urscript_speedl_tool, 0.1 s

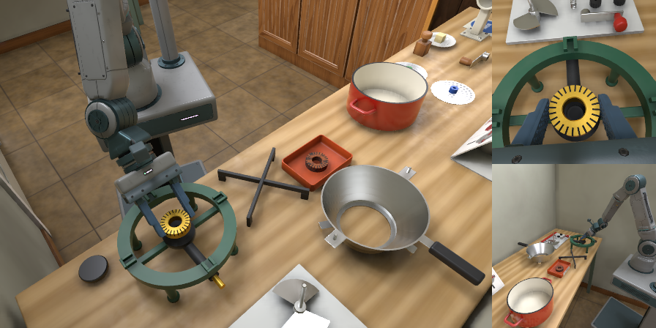R -158 551 367, 45 72 -53, -76 -1 -65, 55. Camera 657, -3 73 68, 100 4 0

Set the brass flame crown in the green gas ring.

speedl(in_tool([-0.014, -0.003, 0.019, 0.00, 0.00, 0.00]), a=5)
rq_move(151)
